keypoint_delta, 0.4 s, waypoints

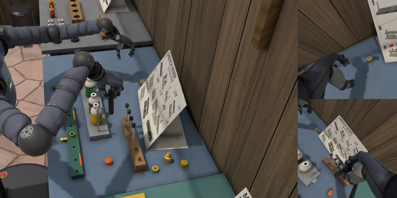R -104 831 1002, 0 100 0, 86 0 51, 13, tips 15 32 124, 25 60 126, 7 59 125, -10 42 56, -22 41 51. L -76 975 1518, -1 100 -1, -85 -1 -52, 53, tips 15 -13 124, 24 -80 125, 6 -81 125, -10 -40 66, -21 -39 60. Base. Camera 1129, 3 64 77, 100 -5 0

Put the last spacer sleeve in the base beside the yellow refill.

R443495555511500505487501496t502521493i497489496m499491496r500500500l500501499 L581561463520500482484499521t500500500i500500500r500500500l500499499 B500500500
